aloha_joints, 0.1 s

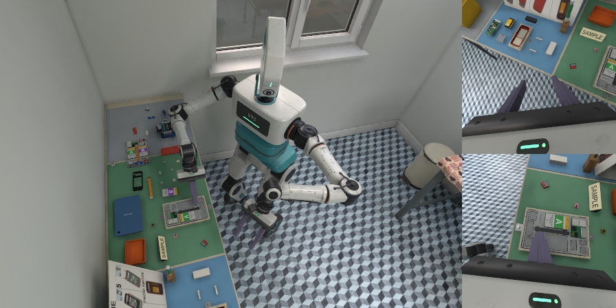R joints 61 29 -69 99 -116 67 3, 515 3 865, 26 46 -85, 87 -49 0, 0. L joints 94 70 -88 115 -109 75 51, 527 336 982, 50 3 -87, 7 -100 0, 70. Torso joints 349. Base. Camera 950 604 2122, -47 -42 -77, -71 71 5
[1.644, 1.223, -1.544, 2.010, -1.910, 1.309, 0.897, 0.55, 1.069, 0.504, -1.208, 1.732, -2.025, 1.173, 0.058, 0.00, 0.349, 0.000, 0.000, 0.000]

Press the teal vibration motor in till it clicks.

[1.644, 1.223, -1.544, 2.010, -1.910, 1.309, 0.897, 0.55, 1.066, 0.504, -1.208, 1.731, -2.026, 1.171, 0.056, 0.00, 0.349, 0.000, 0.000, 0.000]
